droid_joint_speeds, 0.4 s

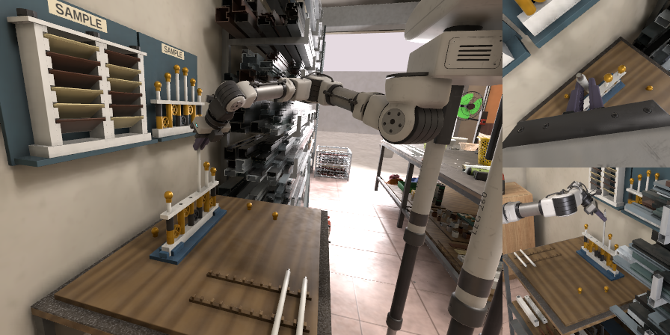R joints 54 105 -93 113 57 -83 -85, 827 -56 312, 61 -36 -71, -51 -86 0, 11. Torso joints 645. Base. Camera 448 700 447, 24 -94 -24, -96 -26 4

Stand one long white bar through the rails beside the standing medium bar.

[-0.03, -0.15, -0.19, 0.02, -0.22, 0.05, 0.12, 1.00, 0.000, 0.000, 0.000, 0.000]
